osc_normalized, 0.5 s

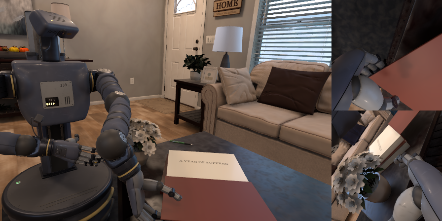R 350 67 129, -35 92 -17, 94 33 -13, 96, tips 15 -36 106, 21 129 108, 4 130 108, -13 131 104, -31 124 84. L 773 129 105, 64 71 -30, 7 34 94, 42, tips 15 -19 125, 21 -75 125, 4 -75 125, -12 -76 122, -28 -78 109. Camera 1105 -159 484, -76 58 -27, 60 80 4

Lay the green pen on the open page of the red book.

[0.000, 0.000, 0.000, 0.000, 0.000, 0.000, -1.00, 0.000, 0.000, 0.000, 0.000, 0.000, 0.000, 0.000, 0.000, 0.000, 0.000, 0.000, 0.000, 0.000, 0.000, 0.000, -0.218, -0.265, 0.054, 0.012, 0.033, -0.031, 0.13, 0.000, 0.000, 0.000, 0.000, 0.000, 0.000, 0.000, 0.000, 0.000, 0.000, 0.000, 0.000, 0.000, 0.000, 0.000]
